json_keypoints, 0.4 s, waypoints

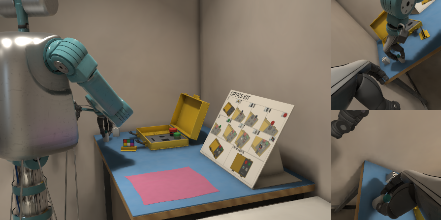R 463 59 41, -1 0 -100, 94 33 0, 19, tips 15 31 124, 21 65 125, 4 65 125. L 363 198 123, 0 0 -100, -91 41 0, 56, tips 15 -11 124, 21 -82 125, 4 -82 125. Base. Camera -705 -1182 480, 79 59 -19, 59 -81 -3
{"right": {"points": [463.6, 58.9, 161.1, 444.5, 52.5, 41.2, 481.3, 65.3, 41.0], "thumb": [15.2, 30.7, 123.8], "index": [21.3, 64.5, 125.1], "middle": [4.0, 64.9, 124.9]}, "left": {"points": [362.8, 198.5, 242.8, 328.7, 213.9, 122.6, 397.8, 182.6, 122.9], "thumb": [15.3, -11.3, 124.3], "index": [21.1, -82.2, 125.2], "middle": [4.3, -82.2, 125.3]}, "base": [0.0, 0.0, 0.000]}

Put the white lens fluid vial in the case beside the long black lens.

{"right": {"points": [473.4, 39.0, 177.8, 461.4, 35.1, 57.9, 484.1, 43.0, 57.8], "thumb": [15.4, 37.7, 122.0], "index": [20.8, 58.1, 123.6], "middle": [4.2, 61.9, 123.7]}, "left": {"points": [362.6, 198.3, 242.6, 328.5, 213.6, 122.4, 397.5, 182.4, 122.8], "thumb": [15.5, -11.6, 124.3], "index": [21.0, -81.8, 125.2], "middle": [4.3, -82.4, 125.3]}}
